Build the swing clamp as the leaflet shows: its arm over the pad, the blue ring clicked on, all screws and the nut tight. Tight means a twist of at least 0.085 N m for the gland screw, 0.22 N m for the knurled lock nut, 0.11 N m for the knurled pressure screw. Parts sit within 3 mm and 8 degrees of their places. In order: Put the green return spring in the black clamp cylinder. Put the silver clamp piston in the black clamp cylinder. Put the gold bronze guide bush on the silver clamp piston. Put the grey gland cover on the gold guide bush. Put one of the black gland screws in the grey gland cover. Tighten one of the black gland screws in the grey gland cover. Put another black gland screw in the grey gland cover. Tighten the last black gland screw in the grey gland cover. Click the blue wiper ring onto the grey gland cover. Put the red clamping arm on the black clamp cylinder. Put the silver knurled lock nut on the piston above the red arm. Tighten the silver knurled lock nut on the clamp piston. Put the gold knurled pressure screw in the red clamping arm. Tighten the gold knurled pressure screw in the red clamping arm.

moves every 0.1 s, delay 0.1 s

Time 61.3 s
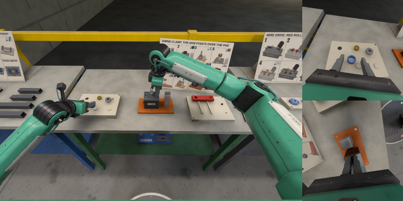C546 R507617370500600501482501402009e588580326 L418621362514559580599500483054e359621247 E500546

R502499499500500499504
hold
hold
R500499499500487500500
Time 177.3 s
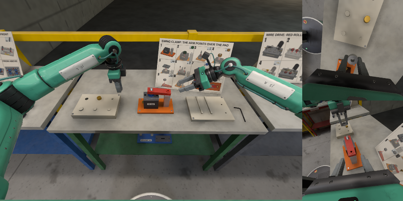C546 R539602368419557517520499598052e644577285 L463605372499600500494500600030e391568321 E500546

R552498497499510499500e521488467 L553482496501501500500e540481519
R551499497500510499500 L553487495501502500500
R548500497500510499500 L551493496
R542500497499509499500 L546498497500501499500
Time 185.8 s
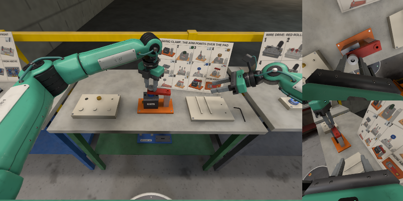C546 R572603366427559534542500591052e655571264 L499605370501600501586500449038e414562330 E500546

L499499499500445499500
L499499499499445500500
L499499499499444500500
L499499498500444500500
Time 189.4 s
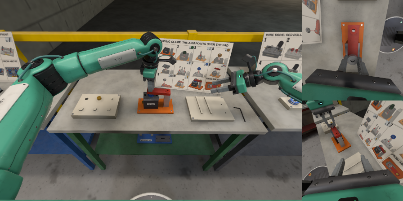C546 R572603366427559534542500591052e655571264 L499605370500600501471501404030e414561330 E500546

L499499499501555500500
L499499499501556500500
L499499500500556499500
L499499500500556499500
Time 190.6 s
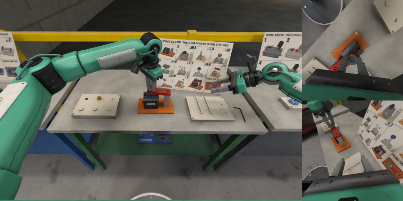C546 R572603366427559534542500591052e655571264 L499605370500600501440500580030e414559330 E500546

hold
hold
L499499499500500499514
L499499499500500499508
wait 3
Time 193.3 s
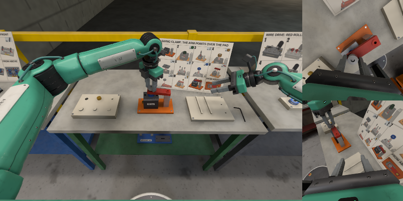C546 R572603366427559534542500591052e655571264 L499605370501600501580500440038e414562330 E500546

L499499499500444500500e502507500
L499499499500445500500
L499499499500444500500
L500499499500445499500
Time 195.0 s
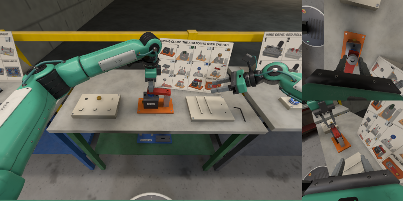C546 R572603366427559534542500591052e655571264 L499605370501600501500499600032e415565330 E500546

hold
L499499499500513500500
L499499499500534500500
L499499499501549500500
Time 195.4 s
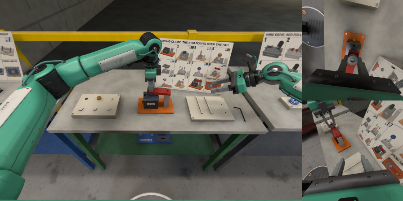C546 R572603366427559534542500591052e655571264 L499605370501600501513499599030e415565330 E500546

L499499499501555500500
L499499499501555500500
L499499499501556500500
L499499499502555500500
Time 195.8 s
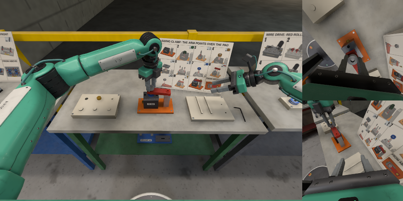C546 R572603366427559534542500591052e655571264 L499605370501600500573499568030e415564330 E500546

L499499499502555500500
L499499499501556500500
L499499499501556500500
L499499499501556499500
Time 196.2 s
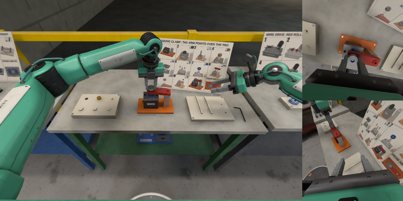C546 R572603366427559534542500591052e655571264 L499605370500600500599500484030e415563330 E500546

L499499499501556499500
L499499499501555499500
L499499499501555499500
L499499499501556499500
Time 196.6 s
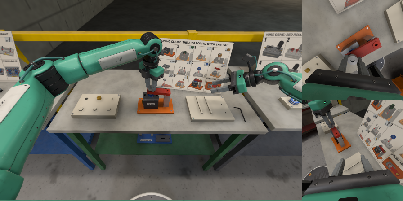C546 R572603366427559534542500591052e655571264 L499605370500600500565500424030e415562330 E500546

L499499499501556499500
L499499499501556499500
L499499499501556499500
L499499499501555499500
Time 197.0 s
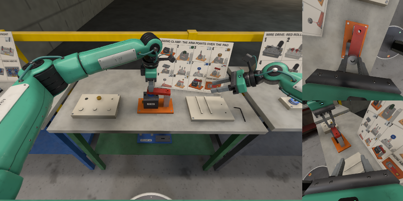C546 R572603366427559534542500591052e655571264 L499605370500600501490501400030e414561330 E500546

L499499500501556499500
L499499500501555500500
L499499500501555500500
L499499499501555499500
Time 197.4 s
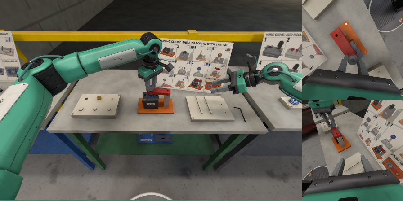C546 R572603366427559534542500591052e655571264 L499605370500600500421500438030e414561330 E500546

L499499499501556499500
L500499499501556499500
L500499500500555499500
L500499500500555499500
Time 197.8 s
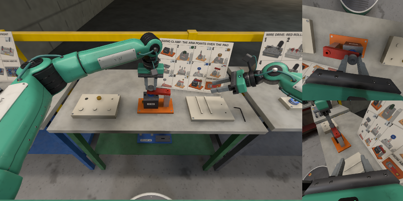C546 R572603367427559534542500591052e655571264 L499605370500600501403500524030e415560330 E500546

L500499499501556499500
L500499499501544499500
L499499499500522499500
L499499499500506499500
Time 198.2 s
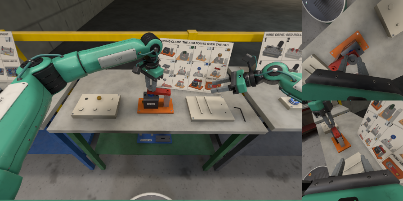C546 R572603367427559534542500591052e655571264 L499605370500600501440500580030e415560330 E500546

hold
hold
hold
L500499499500500499515
L500499499500500499508
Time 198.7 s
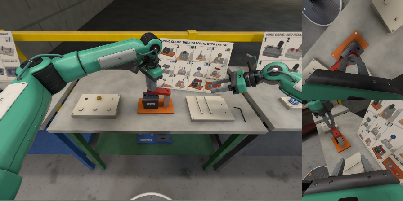C546 R572603366427559534542500591052e655571264 L499605370500600501441499581030e414560330 E500546

hold
hold
L498499499500488500500
L498499499500467500500
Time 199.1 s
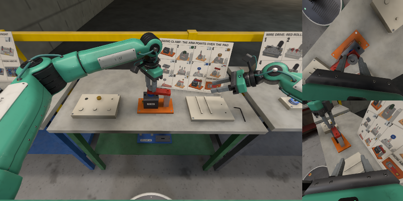C546 R572603366427559534542500591052e655571264 L499605370501600501440500580038e414560330 E500546

L499499499500451499500
L499499499500445499500
L499499499500444500500
L499499499499444500500
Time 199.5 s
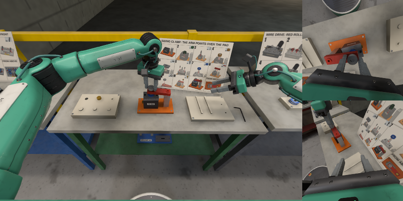C546 R572603366427559534542500591052e655571264 L499605370501600501403501523038e414560330 E500546

L499500499500444499500
L499500499500444499500
L499499499500444500500
L499499499499445500500
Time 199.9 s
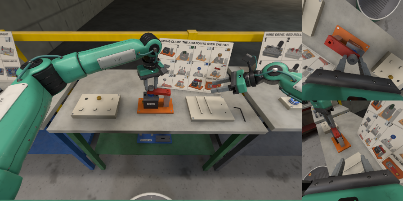C546 R572603366427559534542500591052e655571264 L499605370501600501411502454038e414561330 E500546

L499499499500445499500
L499500499500444499500
L499499499500444500500
L499499499499444500500
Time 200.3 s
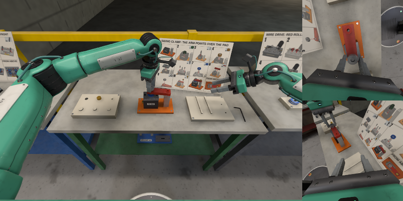C546 R572603366427559534542500591052e655571264 L499605370501600501482501402038e414561330 E500546

L499499499500445499500
L499499499500445499500
L499499499500445500500
L499499499499444500500
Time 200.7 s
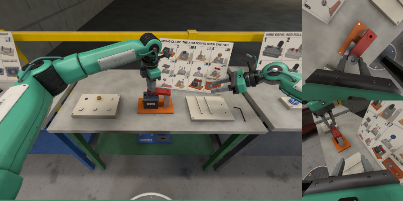C546 R572603366427559534542500591052e655571264 L499605370501600501550500413038e414562330 E500546

L500499498500444500500
L499499498500445500500
L499499499500444500500
L499499499500444499500
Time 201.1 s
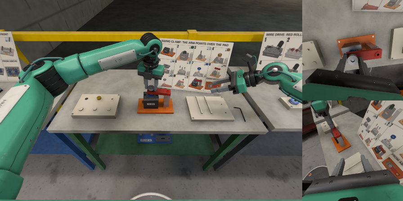C546 R572603366427559534542500591052e655571264 L499605370501600501597500476038e414562330 E500546

L499499499500445499500
L499499499499444500500
L499499499499444500500
L499499499500444500500
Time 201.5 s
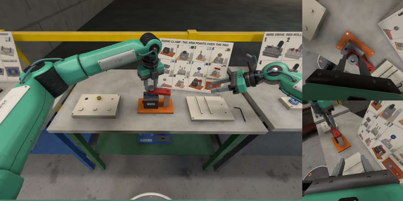C546 R572603366427559534542500591052e655571264 L499605370501600501585499553038e415563330 E500546

L499499499500445500500
L499499499500445499500
L499500499500456499500
L499499499500477500500
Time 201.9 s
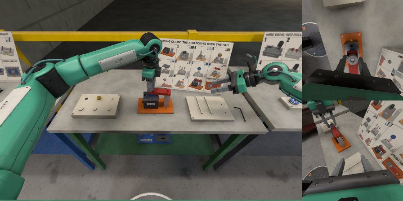C546 R572603366427559534542500591052e655571264 L499605370501600501511499599038e414565330 E500546

L499499499
hold
hold
L499499498500500500462
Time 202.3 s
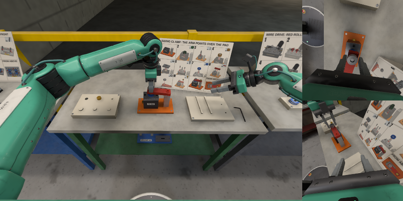C546 R572603366427559534542500591052e655571264 L499605370501600501500499600038e415565330 E500546

hold
L499499499
hold
L499499499500512500500
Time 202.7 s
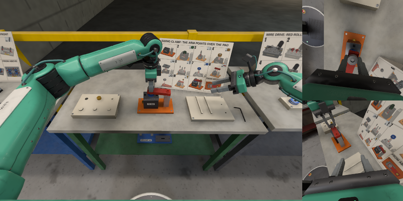C546 R572603366427559534542500591052e655571264 L499605370501600501500499600030e415565330 E500546

L499499499500534500500
L499499499500550500500
L499499499500555500500
L499499499501556500500
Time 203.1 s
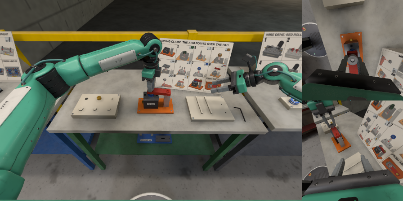C546 R572603366427559534542500591052e655571264 L499605370501600501540499592030e415564330 E500546

L499499499501556500500
L499499499501555500500
L499499499501556500500
L499499499501555500500
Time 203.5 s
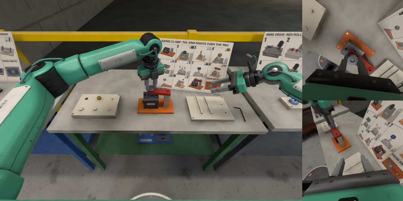C546 R572603366427559534542500591052e655571264 L499605370501600500597499525030e415563330 E500546

L499499499501556500500
L499499499502556499500
L499499499502556499500
L499499499501556499500
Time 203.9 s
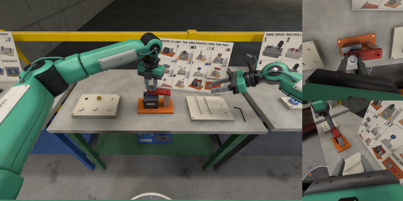C546 R572603366427559534542500591052e655571264 L499605370500600500590500456030e415562330 E500546

L499499499501556500500
L499499499501555500500
L499499500501556499500
L499499500501555499500
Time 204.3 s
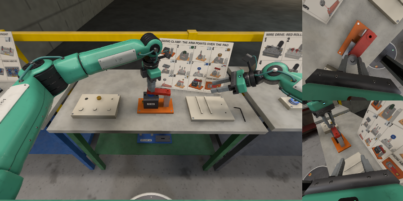C546 R572603366427559534542500591052e655571264 L499605370500600500521500402030e414561330 E500546

L499499500501556499500
L499499499501556500500
L499499499502556500500
L499499500502556499500
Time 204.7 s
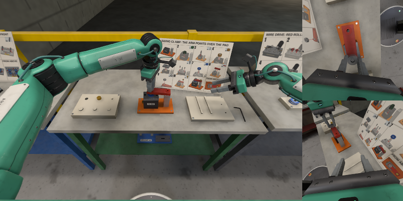C546 R572603366427559534542500591052e655571264 L499606370500600500444500417030e415561330 E500546

L499499500501556499500
L499499500501555499500
L499499500501556499500
L499499500501555499500
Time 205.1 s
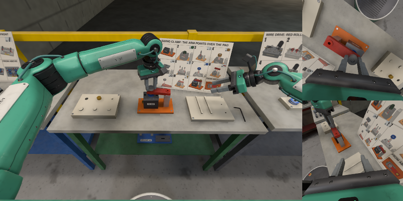C546 R572603367427559534542500591052e655571264 L499606370500600500403500475030e415560330 E500546

L500499500501555499500
L500499499501556499500
L500499499501556499500
L499499499501543499500
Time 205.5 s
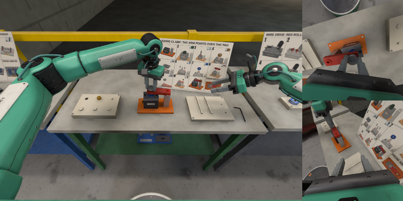C546 R572603367427559534542500591052e655571264 L499606370500600500420500561030e415560330 E500546

L499499500501522499500
hold
hold
L500499499
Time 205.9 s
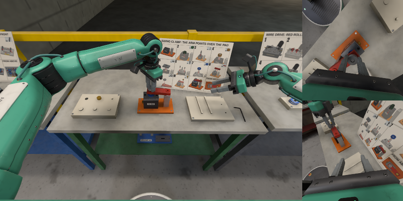C546 R572603367427559534542500591052e655571264 L498606370500600501442500581030e414560330 E500546

hold
hold
L499499500500500499515
L499499500500500499508
hold
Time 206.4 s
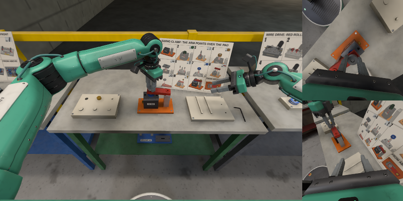C546 R572603367427559534542500591052e655571264 L499606370500600500442500581038e414559330 E500546

hold
L499499498501488499500
L499499498500466499500
L499499499500451500500
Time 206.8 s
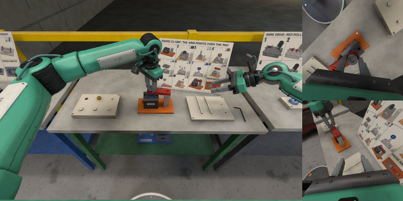C546 R572603366427559534542500591052e655571264 L499606370501600501426500567038e414560330 E500546

L499499500499445500500
L499499499500444499500
L499499499500445499500
L499499498500445500500
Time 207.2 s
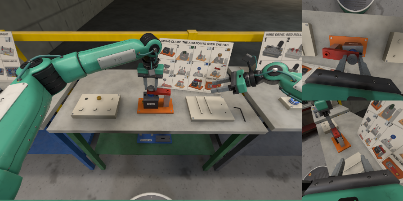C546 R572603366427559534542500591052e655571264 L499606370501600501400501493038e414560330 E500546

L499499499499444500500
L499499499499444499500
L499499499500444499500
L499500499500445500500
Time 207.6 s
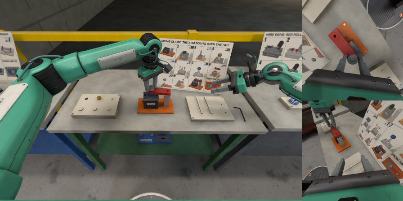C546 R572603366427559534542500591052e655571264 L499605370501600501429501430038e414561330 E500546

L499500499500445500500
L499499499500445500500
L499499499500444500500
L499499499500444499500
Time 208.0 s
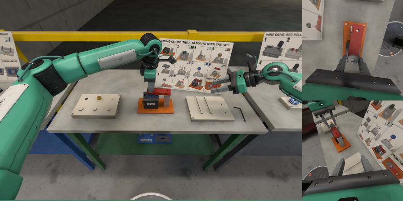C546 R572603366427559534542500591052e655571264 L499606370500600501511501401038e414561330 E500546

L499499499500444499500
L499499499500445499500
L499499499500445500500
L499499499499445500500
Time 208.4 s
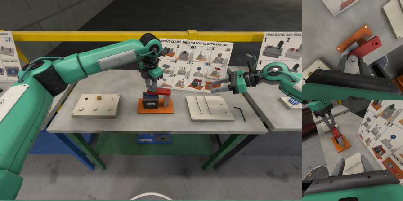C546 R572603366427559534542500591052e655571264 L499606370501600501573500431038e414562330 E500546

L500499499499445500500
L499499498500457500500
L499499498500477500500
hold
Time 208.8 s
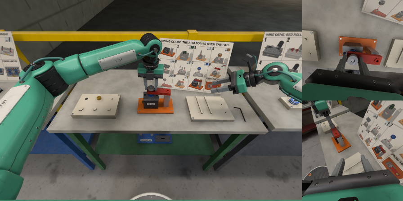C546 R572603366427559534542500591052e655571264 L499606370501600501600499494038e414562330 E500546

hold
L499499499501501500462
hold
L499499499500500500500
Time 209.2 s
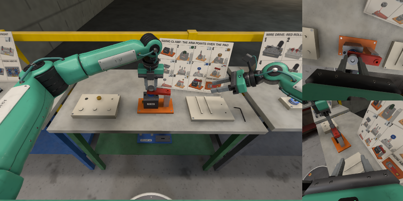C546 R572603366427559534542500591052e655571264 L499606370501600501600499494031e414562330 E500546

hold
L499499499500504500500
L499499499500522500500
L499499499500542500500
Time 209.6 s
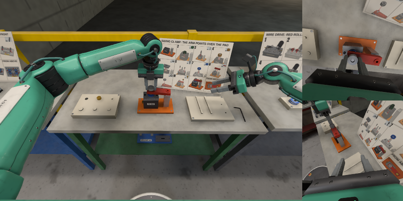C546 R572603366427559534542500591052e655571264 L499606370501600501598500482031e415562330 E500546

L499499499501553500500
L499499499501555500500
L499499499501556500500
L499499500501556500500
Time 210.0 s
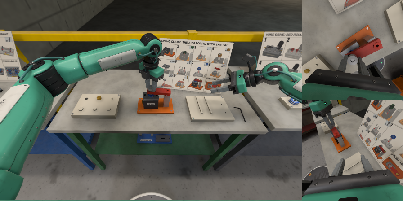C546 R572603366427559534542500591052e655571264 L499606370501600500557500418031e414562330 E500546

L499499500501555500500
L498499499501555500500
L498499499501555500500
L499499500501556500500
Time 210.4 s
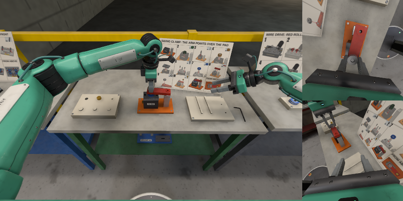C546 R572603366427559534542500591052e655571264 L499606370501600500490500401031e414561330 E500546

L499499500501555500500
L499499500502556499500
L499499499502556499500
L499499499502556499500
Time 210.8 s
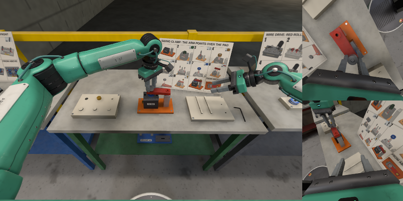C546 R572603367427559534542500591052e655571264 L499606370501600500415501447031e414560330 E500546

L499499500501555500500
L499499500501556500500
L500499499501557499500
L499499498500556500500
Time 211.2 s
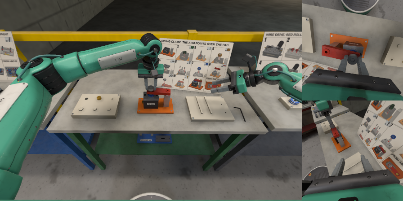C546 R572603366427559534542500591052e655571264 L499606370501600501401500513030e414560330 E500546

L499499498500557500500
L499499499500554500500
L499499499500536500500
L499499499500515499500
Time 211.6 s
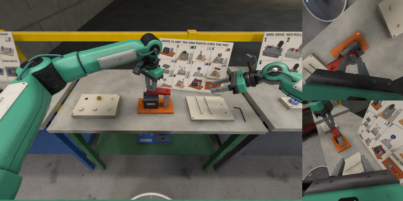C546 R572603366427559534542500591052e655571264 L499606370500600501438500579030e414560330 E500546

hold
hold
hold
L499499499500495500500
L499499499500490500500
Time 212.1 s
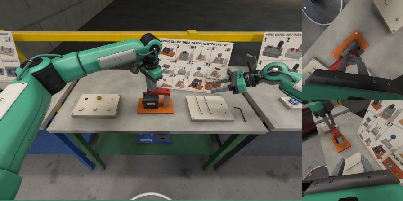C546 R572603366427559534542500591052e655571264 L499606370501600501440500580030e414560330 E500546

L499499499500492500500
hold
hold
hold
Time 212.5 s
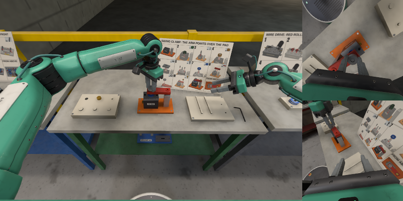C546 R572603366427559534542500591052e655571264 L499606370501600501433500574030e414560330 E500546

hold
L499499499501500500518
hold
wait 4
L499492499500500499496
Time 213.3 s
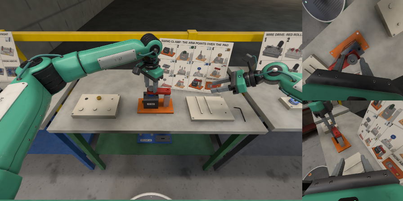C546 R572603366427559534542500591052e655571264 L499606370500600501433499574048e414560330 E500546

L498485499
L493483500500498500500
L486486500500493500500
L477492502500477500500
